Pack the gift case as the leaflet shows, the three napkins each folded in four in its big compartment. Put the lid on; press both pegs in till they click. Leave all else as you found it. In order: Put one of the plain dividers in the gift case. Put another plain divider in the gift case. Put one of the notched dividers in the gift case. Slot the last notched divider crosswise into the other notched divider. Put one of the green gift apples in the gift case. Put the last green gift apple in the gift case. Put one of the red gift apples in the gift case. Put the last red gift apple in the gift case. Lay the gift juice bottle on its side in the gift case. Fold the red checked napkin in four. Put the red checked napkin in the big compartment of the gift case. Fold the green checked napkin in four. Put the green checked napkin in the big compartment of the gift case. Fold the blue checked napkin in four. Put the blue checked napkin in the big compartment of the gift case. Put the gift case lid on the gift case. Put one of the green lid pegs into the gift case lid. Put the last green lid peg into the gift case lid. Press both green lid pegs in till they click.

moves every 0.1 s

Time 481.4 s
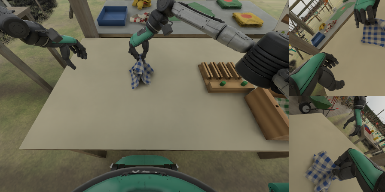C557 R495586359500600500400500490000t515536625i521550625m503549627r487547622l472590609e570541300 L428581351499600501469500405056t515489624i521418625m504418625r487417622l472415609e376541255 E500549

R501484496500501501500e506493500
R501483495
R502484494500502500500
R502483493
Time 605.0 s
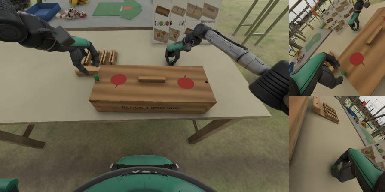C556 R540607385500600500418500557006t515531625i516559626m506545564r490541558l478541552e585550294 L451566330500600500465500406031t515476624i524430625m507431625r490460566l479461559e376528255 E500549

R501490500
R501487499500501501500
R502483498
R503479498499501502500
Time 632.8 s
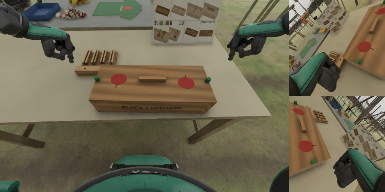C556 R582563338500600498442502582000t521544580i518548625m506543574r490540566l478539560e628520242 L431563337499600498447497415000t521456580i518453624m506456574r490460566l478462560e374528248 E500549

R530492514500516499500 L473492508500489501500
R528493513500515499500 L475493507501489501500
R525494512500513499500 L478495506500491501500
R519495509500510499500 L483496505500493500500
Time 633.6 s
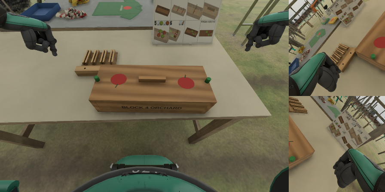C556 R597559345501600498466502594000t521544580i518548625m506543574r490540566l478539560e627518243 L418559341498600497464497407000t521456580i518453624m506456574r490460566l478462560e373527246 E500549

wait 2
R500500500
hold
Lt500499504i499495502m500501502
Lt499504523i498478505m500499516r500501508l500501502
Lt496524540i500463504m499485536r499495532l501503518
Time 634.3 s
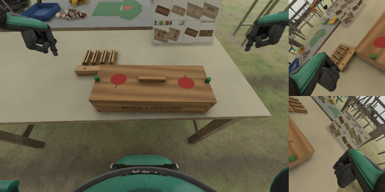C556 R597559345501600498466502594000t521544580i518548625m506543574r490540566l478539560e627518243 L418559341498600497464497407000t521456588i517446626m506457579r490461568l478462560e373527246 E500549

Lt495548537i502454500m498453546r498464552l498484542
Lt496550518i505462495m499442531r498435543l494448543
Lt498532502m500460511r498441520l492437522
Lt499514498m500479501r499472502l497454499
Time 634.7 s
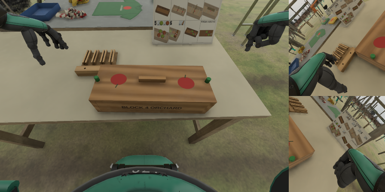C556 R597559345501600498466502594000t521544580i518548625m506543574r490540566l478539560e627518243 L418559341498600497464497407093t516507624i521397625m504402625r488403623l472417609e373527246 E500549

Lr500490498l500480493
Li500499500l501492496
Rt500501504i499505502m500500502
Rt499497522i499521504m499502515r500499507l500499502
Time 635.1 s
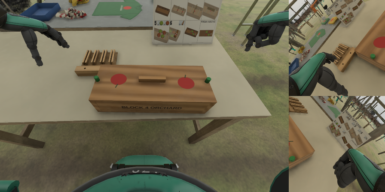C556 R597559345501600498466502594000t521544581i517549625m506543575r490540566l478539560e627518243 L418559341498600497464497407096t515512623i521394624m504394626r488394621l472396602e373527246 E500549

Rt497476540i501541503m498515536r499505532l500499519
Rt495452537i502549499m498547546r497529551l498516542
Rt496450519i504538496m499558532r499558545l494551543
Ri503522495m500539511r499559521l495561521
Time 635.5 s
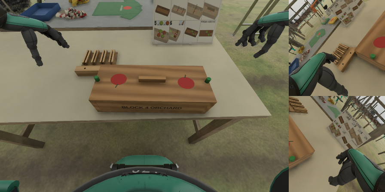C556 R597559345501600498466502594075t516501626i519597627m504585625r489569620l475557605e627518243 L418559341498600497464497407096t515512623i521394624m504394626r488394621l472395602e373527246 E500549

Rt499486497m500521500r498532502l497547498
Rr499515497l500518494
Rl500507497
Rl499503498
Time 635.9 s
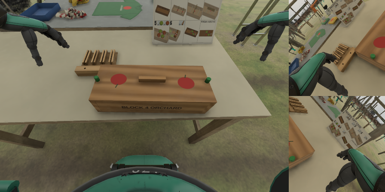C556 R597559345501600498466502594096t515488623i521602625m504606625r487605622l473602603e627518243 L418559341498600497464497407096t515512623i521394624m504394626r488394621l472395602e373527246 E500549

hold
hold
Rl501499501
hold
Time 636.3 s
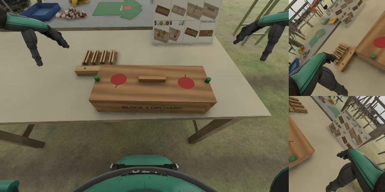C556 R597559345501600498466502594096t515487623i521602625m504606625r487607621l472604602e627518243 L418559341498600497464497407096t515512623i521394624m504394626r488394621l472395602e373527246 E500549

Rl501500500
Rl500501499
hold
hold
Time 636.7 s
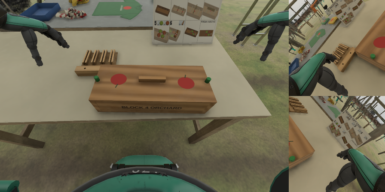C556 R597559345501600498466502594096t515487623i521602625m504606625r487607621l473602604e627518243 L418559341498600497464497407096t515512623i521394624m504394626r488394621l472395602e373527246 E500549

hold
hold
hold
hold
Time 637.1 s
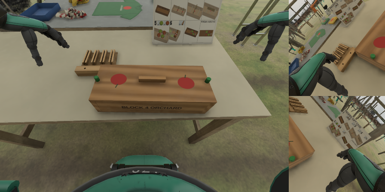C556 R597559345501600498466502594096t515487623i521602625m504606625r487607621l473601604e627518243 L418559341498600497464497407096t515512623i521394624m504394626r488394621l472395602e373527246 E500549

done
